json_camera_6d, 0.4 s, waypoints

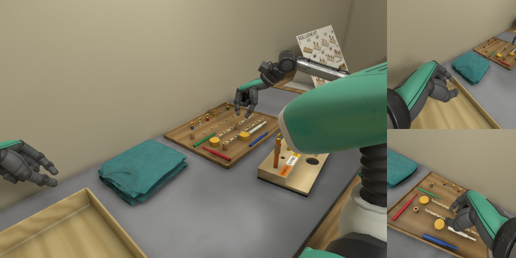R 175 -56 883, -14 94 30, -72 -31 63, 9, tips 15 30 124, 15 64 126, 6 43 74, -10 40 66, -21 39 60. L -284 93 496, 58 58 57, 39 42 -82, 11, tips 15 -28 125, 15 -65 125, 6 -44 74, -10 -40 66, -22 -39 60. Base. Camera 489, -7 -87 -48
{"right": {"position": [0.175, -0.056, 0.883], "rotation": [-0.684, 0.129, -0.718, -0.716, -0.307, 0.627], "gripper": 0.009, "thumb": [0.015, 0.030, 0.124], "index": [0.015, 0.064, 0.126], "middle": [0.006, 0.043, 0.074], "ring": [-0.010, 0.040, 0.066], "little": [-0.021, 0.039, 0.060]}, "left": {"position": [-0.284, 0.093, 0.496], "rotation": [0.715, -0.698, -0.025, 0.387, 0.425, -0.819], "gripper": 0.011, "thumb": [0.015, -0.028, 0.125], "index": [0.015, -0.065, 0.125], "middle": [0.006, -0.044, 0.074], "ring": [-0.010, -0.040, 0.066], "little": [-0.022, -0.039, 0.060]}, "base": [0.000, 0.000, 0.000]}

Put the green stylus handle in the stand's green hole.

{"right": {"position": [0.044, -0.002, 0.910], "rotation": [-0.634, -0.069, -0.770, -0.730, -0.275, 0.626], "gripper": 0.009, "thumb": [0.015, 0.030, 0.124], "index": [0.015, 0.064, 0.126], "middle": [0.006, 0.043, 0.074], "ring": [-0.010, 0.040, 0.066], "little": [-0.021, 0.039, 0.060]}, "left": {"position": [-0.284, 0.092, 0.496], "rotation": [0.715, -0.698, -0.025, 0.386, 0.425, -0.818], "gripper": 0.011, "thumb": [0.015, -0.028, 0.125], "index": [0.015, -0.065, 0.126], "middle": [0.006, -0.044, 0.074], "ring": [-0.010, -0.040, 0.066], "little": [-0.021, -0.039, 0.060]}, "base": [0.000, 0.000, 0.000]}
